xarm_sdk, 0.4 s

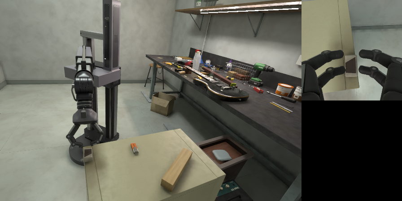R 654 609 65, 42 40 -81, 70 -72 0, 27, tips 18 -22 131, 18 21 130, -18 21 130, -18 -21 130. Camera 1011 1003 520, -84 -35 -42, -43 90 11
arm.set_servo_cartesian([654.0, 609.4, 64.7, 179.9, -35.5, 44.3])
arm.set_gripper_position(184)
arm.move_thumb(18.4, -21.9, 130.8)
arm.move_index(18.4, 21.4, 130.5)
arm.move_middle(-18.4, 21.4, 130.5)
arm.move_ring(-18.4, -21.3, 130.2)

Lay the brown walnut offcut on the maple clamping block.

arm.set_servo_cartesian([654.1, 609.5, 52.3, 179.9, -35.8, 44.3])
arm.set_gripper_position(185)
arm.move_thumb(18.4, -22.3, 130.4)
arm.move_index(18.4, 21.7, 130.6)
arm.move_middle(-18.4, 21.7, 130.6)
arm.move_ring(-18.4, -21.5, 130.4)
